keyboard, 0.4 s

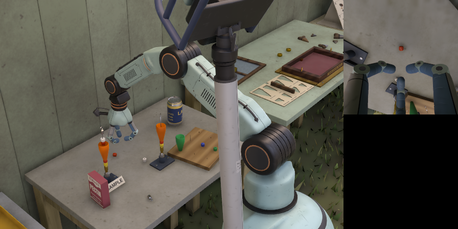R -218 1032 1510, -3 100 3, 63 0 78, 25, tips 0 -21 133, 18 10 133, -17 10 133. Base. Camera 1119, -1 52 85, 100 2 0

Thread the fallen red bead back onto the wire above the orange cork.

> a27 f45 w10 k1 q2 l2
